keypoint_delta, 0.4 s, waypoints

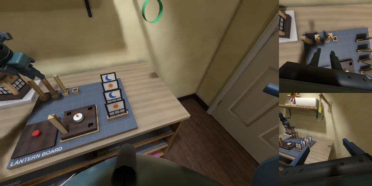R 322 131 199, -57 7 82, 77 -33 55, 110. L -446 273 388, 2 92 40, 100 -1 -1, 32. Base. Camera 477, 0 69 72, 100 0 0

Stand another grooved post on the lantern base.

R500500500 L482516540469500514473500484 B500500500
